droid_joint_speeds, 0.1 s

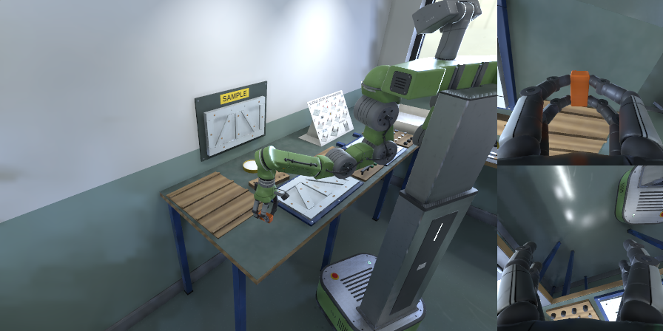R joints 80 -19 88 45 116 152 -54, 148 -601 129, 0 0 -100, 0 100 0, 126, tips 18 -74 147, 18 74 147, -18 74 147, -18 -74 147. L joints 85 -20 86 44 125 142 -18, 114 605 97, 0 0 -100, -54 84 0, 21, tips 19 18 145, 18 -19 145, -18 -19 145, -18 18 146. Torso joints 688. Base. Camera -619 971 809, 80 -32 -51, -38 -93 0

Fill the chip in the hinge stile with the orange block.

[0.01, 0.01, 0.00, 0.00, 0.00, 0.00, 0.00, 0.00, 0.000, 0.000, 0.000, 0.000, 0.000, 0.000, 0.000, 0.000, 0.000, 0.000, 0.000, 0.000, 0.01, -0.01, 0.01, 0.00, 0.00, 0.00, -0.01, 0.95, 0.000, 0.000, 0.000, 0.000, 0.000, 0.000, 0.000, 0.000, 0.000, 0.000, 0.000, 0.000, 0.000, 0.058, -0.297, 0.23]
